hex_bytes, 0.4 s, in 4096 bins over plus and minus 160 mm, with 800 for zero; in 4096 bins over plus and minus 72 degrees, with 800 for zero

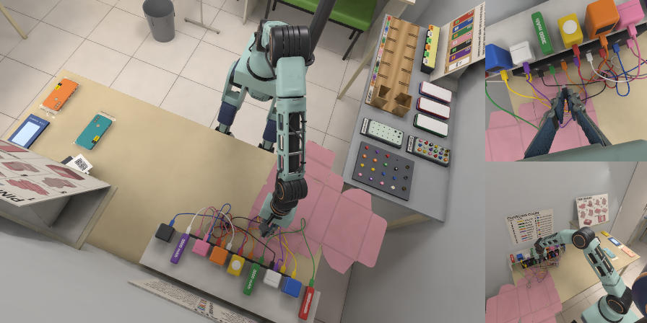R 176 957 139, -7 97 -25, -91 4 41, 11. Base. Camera 1105, 9 92 38, 100 -10 0

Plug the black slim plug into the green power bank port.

AAA7718E181E8007DDFFF800800800
